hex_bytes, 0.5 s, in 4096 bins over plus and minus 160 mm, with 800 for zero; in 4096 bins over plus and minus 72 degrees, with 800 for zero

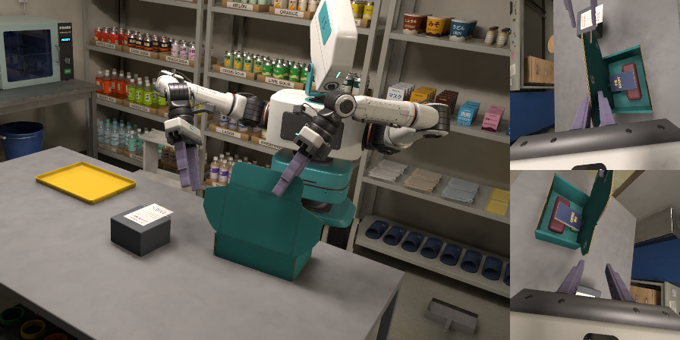R -118 530 1184, 25 77 -59, -37 -49 -79, 52. L 108 494 1106, -48 85 -23, 37 44 82, 16. Base. Camera 718, 4 37 93, 100 -9 0

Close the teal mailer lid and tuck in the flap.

80080080080080080098E8128AA8B87227FA7B2FFF800800800
